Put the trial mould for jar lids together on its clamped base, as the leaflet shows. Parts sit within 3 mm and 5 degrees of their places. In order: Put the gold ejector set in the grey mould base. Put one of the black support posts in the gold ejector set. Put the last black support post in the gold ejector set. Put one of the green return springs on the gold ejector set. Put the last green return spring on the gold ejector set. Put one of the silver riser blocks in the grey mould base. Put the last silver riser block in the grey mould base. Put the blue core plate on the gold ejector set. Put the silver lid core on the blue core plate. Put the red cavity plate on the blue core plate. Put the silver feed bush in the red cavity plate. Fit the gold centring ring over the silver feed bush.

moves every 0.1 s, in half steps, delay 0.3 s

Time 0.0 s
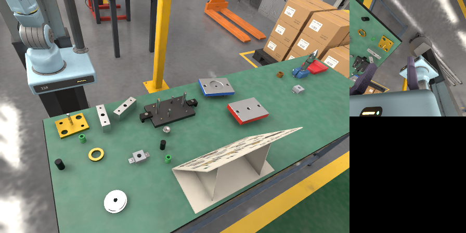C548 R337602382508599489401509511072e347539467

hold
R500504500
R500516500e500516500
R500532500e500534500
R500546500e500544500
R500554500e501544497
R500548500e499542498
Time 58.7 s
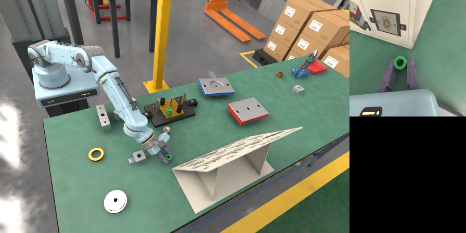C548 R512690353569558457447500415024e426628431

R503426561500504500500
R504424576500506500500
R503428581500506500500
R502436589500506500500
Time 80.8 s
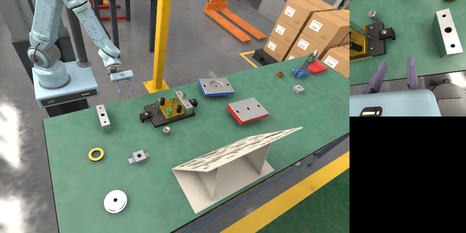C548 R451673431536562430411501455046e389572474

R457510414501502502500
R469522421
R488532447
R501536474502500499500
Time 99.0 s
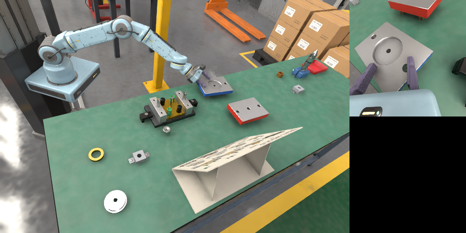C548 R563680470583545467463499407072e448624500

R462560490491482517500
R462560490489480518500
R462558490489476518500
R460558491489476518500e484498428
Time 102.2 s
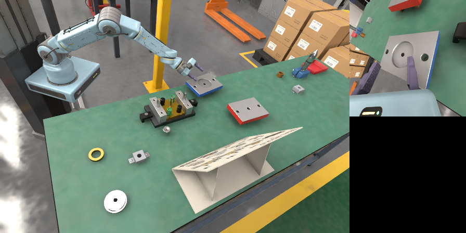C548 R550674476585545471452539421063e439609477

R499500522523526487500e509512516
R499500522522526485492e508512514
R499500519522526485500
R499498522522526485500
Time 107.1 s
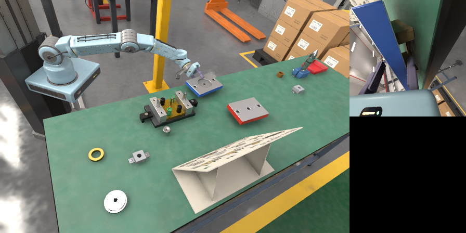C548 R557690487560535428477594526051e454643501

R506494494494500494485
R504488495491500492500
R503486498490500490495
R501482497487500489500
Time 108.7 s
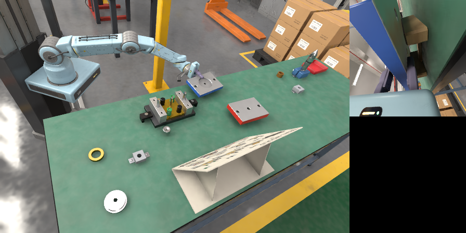C548 R559685485563512424493599510023e454646505

hold
hold
R499484498
R498466497
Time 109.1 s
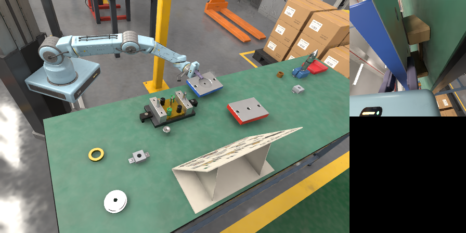C548 R559685485563511424493599509022e454646505

R490444490
R479426480495502496500e486436480
R463420464493502495500
R450424448493504495500
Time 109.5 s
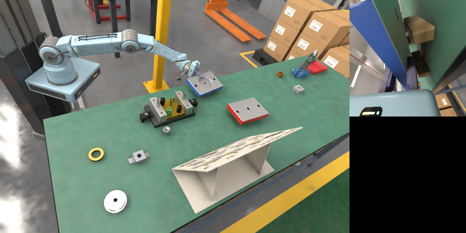C548 R559682484563515424491599512022e454644504

R436426437492506493500
R433438432492506493500
R430454430492506493500e461426460
R424466424492506493500
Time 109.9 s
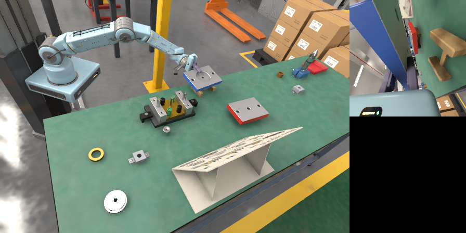C548 R550667476562512422492599510022e449626498

R426480423493506495500
R426488423493506495500
R423490422492506493500
R423492422492506493500
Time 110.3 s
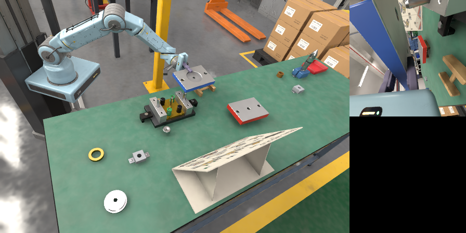C548 R534660461559508420495600507022e440609489

R425494426493506495500
R433496432491506496500e480482473
R452508453493506495500
R476520475
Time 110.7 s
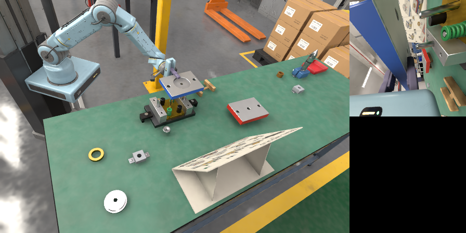C548 R518659445556504417498600504022e433600482

R492514491
R496502498495500499500
R498494501
hold
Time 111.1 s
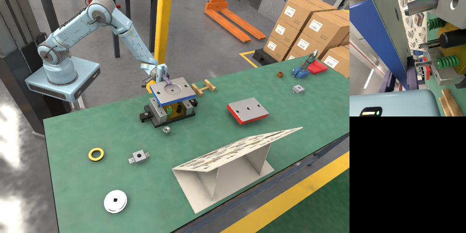C548 R510663436554502416499600502022e430598478

R499494498
R501496497494500497500
R504500495493500495500
R504502495493498495500
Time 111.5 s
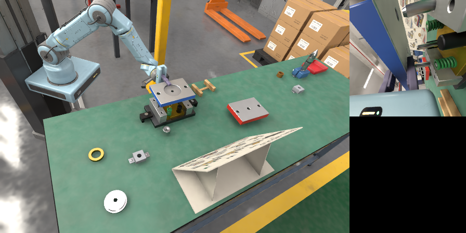C548 R510663436554502416499600501022e431598478

R502502496493498495500
R501502497494500497500
R500506500
R497504499
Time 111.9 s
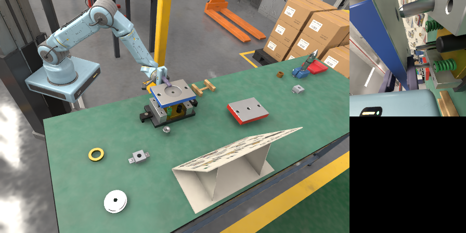C548 R510664435555499416500600499022e432600478

R498504501e506506510
R500504500e507506517
R501504502e507506517
R500504500e507506512
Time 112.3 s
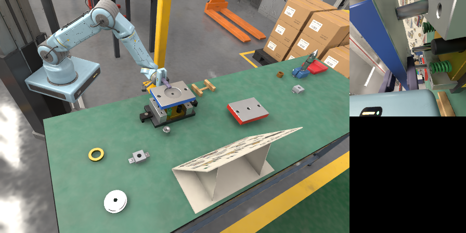C548 R510666435555498416500600498022e434602478

R500506500e507508505
R500506500e506508503
R500506500e506508503
R500504500e506506503
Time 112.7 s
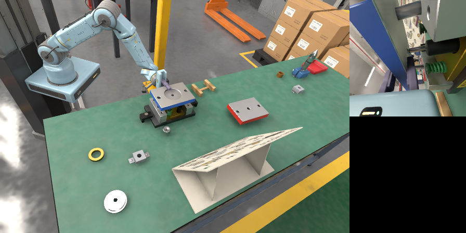C548 R511669435554498416500600498022e435603480

R500504500e506506506
R500504500e506508510
R500506500e508508514
R500504500e509506516
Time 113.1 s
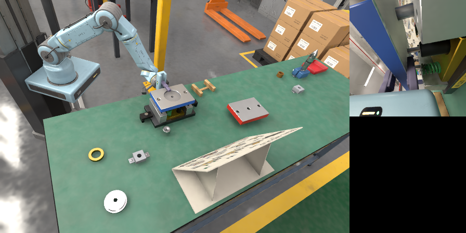C548 R511671435554498416500600498022e436605480

R500506500e509508516
R500506500e507508512
R500506500e506508506
R500504500e505508504
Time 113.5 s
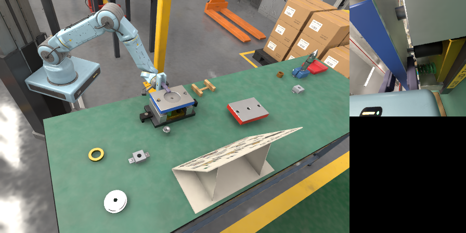C548 R511673435554498416500600498022e438606482

R500504500e505508504
R500504500e505506504
R500502500e506506503
R500502500e504506502
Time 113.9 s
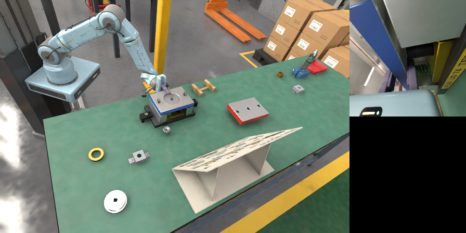C548 R511676435554498416500600498022e439608483

R500502500e504506502
R500506500e505508504
R500508500e507510505
Re507510505
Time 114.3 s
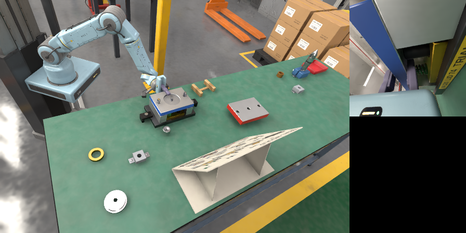C548 R511677435554498416500600498022e440609483

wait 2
R500504500499500498510
R498500504499500498506
R488502519
R474504536
R461500548498500501500
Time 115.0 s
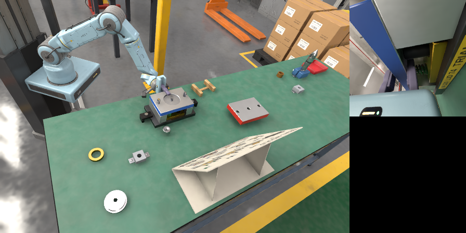C548 R511677435554499416500600499022e439609483

R451488544499502505504
R438462513498506513500
R430442475496510521508
R425438451495510528500
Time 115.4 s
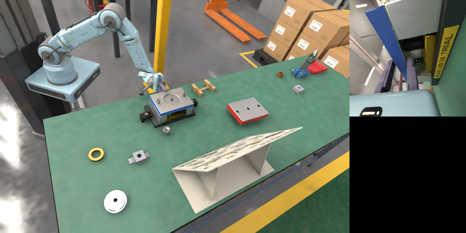C548 R506677441554498416500600498028e439607487

R425448442497512532506
R426462432497512534500
R433478428498510536505
R439490426499510538500
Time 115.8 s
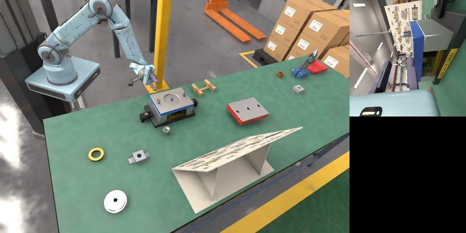C548 R491667439550503413486599496036e428593488

R442498427499510538506
R450502425499510538500
R454502420500508537506
R457500414503508537500
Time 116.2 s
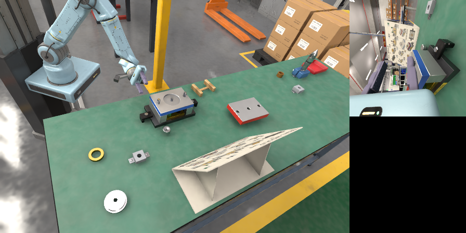C548 R476661423540514409460591496047e416584482

R462500414503506537505
R469500410503504537500
R475502404505504536509
R479506399507504535500
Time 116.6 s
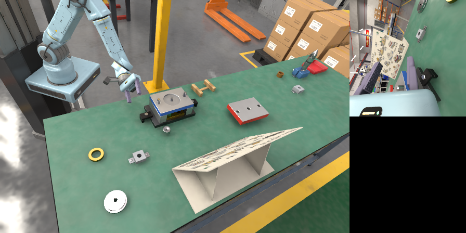C548 R466662406529524407435576499059e412582476

R483510394508502537500
R488514394508502534500
R491518392509500532500
R496524394509500527500e517544437
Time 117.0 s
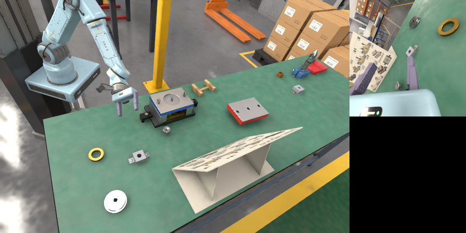C548 R460662384518533407417555504072e411584468

R498526393508498526500
R502530395509498525500
R503530397509498525500
R505532396508498523500
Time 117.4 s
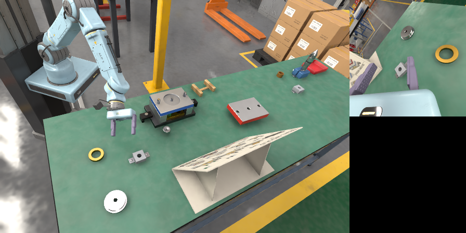C548 R458666361507542410406533508072e415592456

R503530401507498521500
R503536406509498520500
R502544411508498518500
R501546437
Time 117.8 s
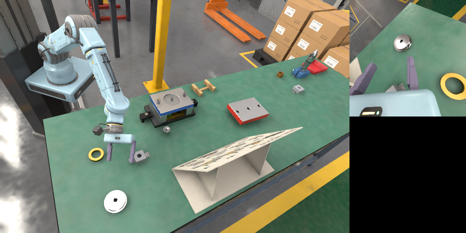C548 R458673338500549413401514508072e419605440

R500542468501500502500
R502526487500500500500
hold
R501502502
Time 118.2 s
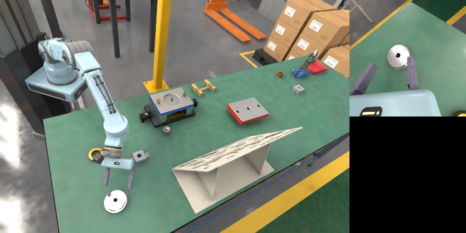C548 R459681320495553415400501507072e418623425

hold
hold
R499504498
R498508497501500502500
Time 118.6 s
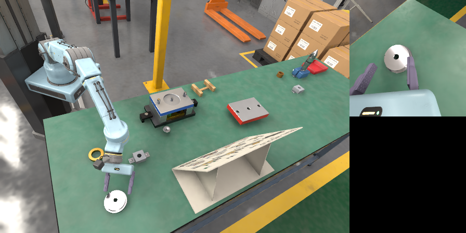C548 R459684318495553415400501507072e418626423

R497510495
R498510497
R498508497
R498508497501500502500
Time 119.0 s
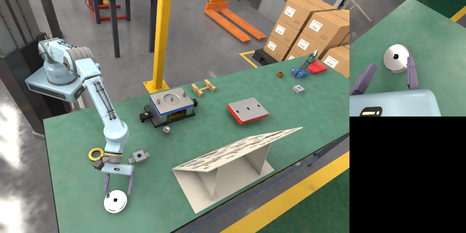C548 R459685318494553416400501507072e418627423

R499508494
R498508492
R498508492
R499504491
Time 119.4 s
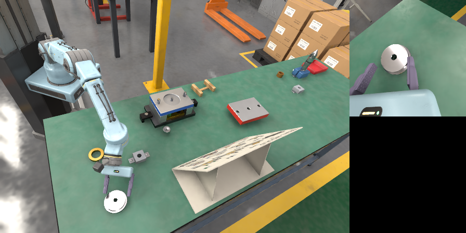C548 R458687317494554416400500507072e418628422

R499504491
R498504489
R499506491
R499506491
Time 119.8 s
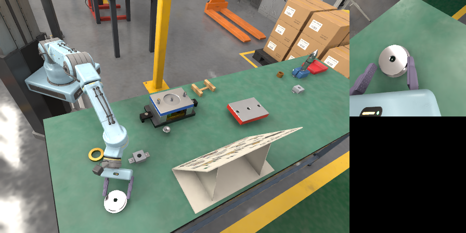C548 R458689315494554416400500507072e418631421

R499504491
R499504491
R499504494
hold
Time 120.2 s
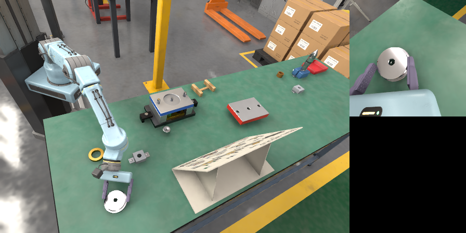C548 R458690313494554416400499507072e417633419

hold
R500500500502500499485
hold
R500498500500500500500
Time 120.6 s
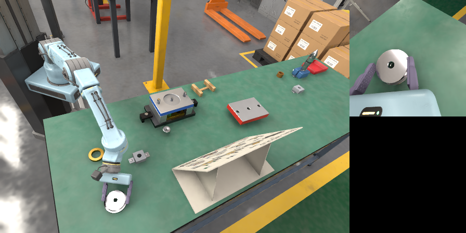C548 R457690312494554416400500507072e417635418

hold
hold
hold
hold
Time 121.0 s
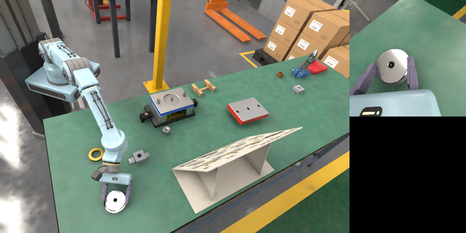C548 R458690312494554416400500507069e417635418

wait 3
R505476504500498500500
R513454515500494500500
R535442540499486498500
R556446565499476498500
R566454579499472498500e506426547
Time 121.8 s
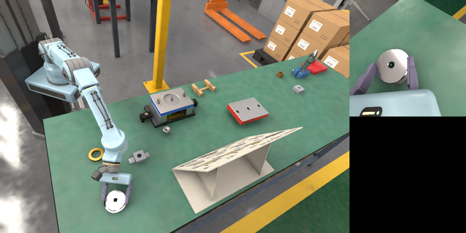C548 R458690312494555417400499506069e417634418

R566458582499472498500e504434546
R567462584499472498500
R564464588499472498500
R561468590501472497500
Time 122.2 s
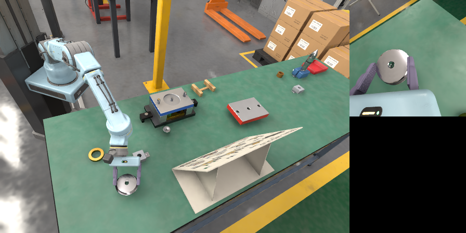C548 R468679325507554416400499491069e417620426

R557472592501472497500
R558476596500472500500
R553480596500474500500
R550480596501474497500e499464547
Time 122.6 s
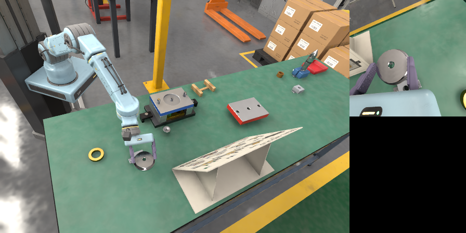C548 R482672343525554420405499470069e419608437

R549478601501472497500e494464542
R545478603499472498500e491466540
R543480602500474500500e488470535
R539480604502474499500e485470530
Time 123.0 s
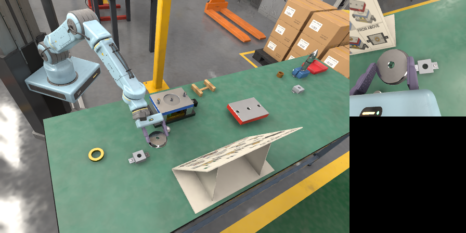C548 R494668364541554427413499450069e419599449

R537478605501474497500
R534478607501474497500
R531480607502474499500
R525478603502474499500
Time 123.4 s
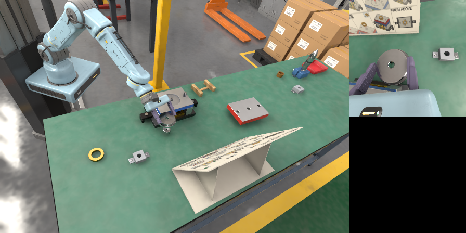C548 R503664387555555437425499434069e417593457

R517482598502476499500
R509498568501484497500
R506514538499490498500
R501516513
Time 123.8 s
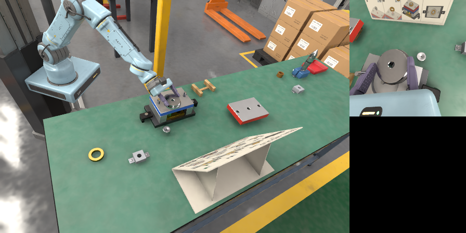C548 R510660410567555450440499420069e413587462

hold
hold
hold
R500496500
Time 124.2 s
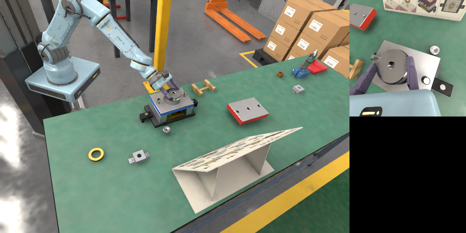C548 R511662420571554455447499415069e412586462

R500496500503500498500
R498500501
R497504499
R496506500501500497500
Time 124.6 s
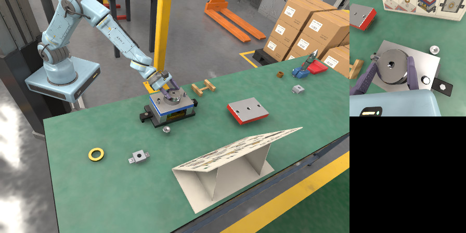C548 R511662420571554455447499415069e412586462

R496506500
R497506499
R500508500
R498508501
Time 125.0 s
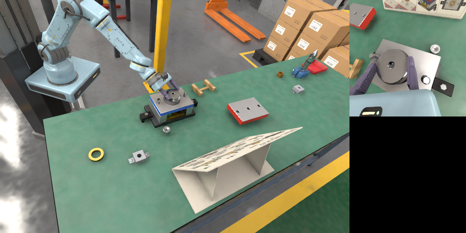C548 R511663420571554456447500415069e411586460

R498508501
R499508503
R500508500
R500506500
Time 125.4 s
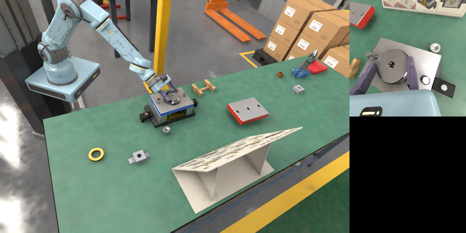C548 R510666420571554456447500415069e412587459

R500508500
R498508501
R498506501
R498504501
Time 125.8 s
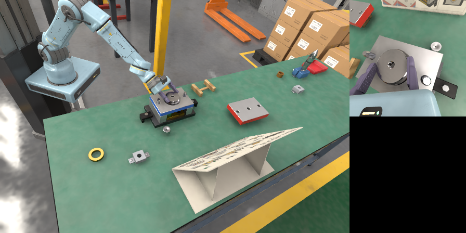C548 R511668420571554456447500415069e412589457

R500504500
R501504502
R501506502502500499500
R501508502
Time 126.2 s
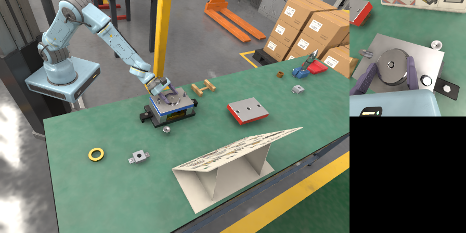C548 R510670420571554456447500415069e413590456

R500498500502500499500
hold
hold
hold
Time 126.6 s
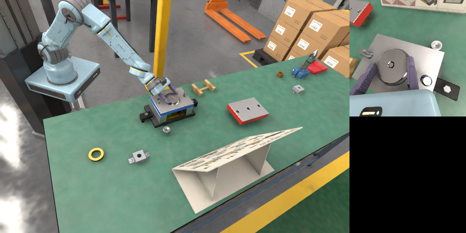C548 R510670420572553455447500415069e413590456

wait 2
R500500500501500502510
hold
R497496502
R484484509
